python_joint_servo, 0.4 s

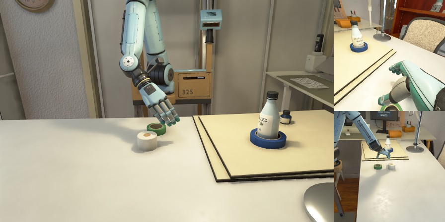R joints 26 15 14 133 80 38 -93, 673 -4 87, -12 45 -88, 94 35 5, 83, tips 16 1 126, 21 100 126, 4 99 125, -12 101 121, -27 99 105. Torso joints 623. Camera 1497 8 401, -94 -3 -34, -2 100 -3
arm.servo_j([0.457, 0.263, 0.249, 2.313, 1.392, 0.669, -1.626])
arm.gripper.move(0.083)
arm.move_thumb(0.016, 0.001, 0.126)
arm.move_index(0.021, 0.100, 0.126)
arm.move_middle(0.004, 0.099, 0.125)
arm.move_ring(-0.012, 0.101, 0.121)
arm.move_little(-0.027, 0.099, 0.105)
torso.move(0.623)

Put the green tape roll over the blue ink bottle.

arm.servo_j([0.541, 0.188, 0.175, 2.423, 1.419, 0.613, -1.776])
arm.gripper.move(0.092)
arm.move_thumb(0.015, -0.007, 0.124)
arm.move_index(0.021, 0.103, 0.125)
arm.move_middle(0.004, 0.100, 0.125)
arm.move_little(-0.028, 0.101, 0.104)
